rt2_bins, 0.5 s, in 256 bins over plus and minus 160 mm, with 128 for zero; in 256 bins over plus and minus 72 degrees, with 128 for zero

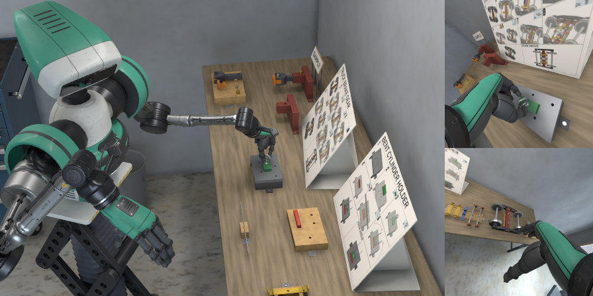R 406 -436 487, 0 0 -100, 100 0 0, 96, tips 15 -12 123, 21 106 124, 4 106 125, -13 107 122, -28 104 102. L 395 486 91, 2 -1 -100, -27 -96 0, 15, tips 15 -25 124, 15 -68 126, 6 -43 74, -10 -40 66, -22 -39 59. Base. Camera 937 -1314 1425, -30 77 -57, 94 34 -4

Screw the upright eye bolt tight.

0 128 128 128 128 128 128 0 128 128 128 128 128 128 128 128 128 128 128 128 128 128 128 128 128 128 128 128 141 247 128 123 128 129 136 128 128 128 128 128 128 128 128 128 128 128 128 128
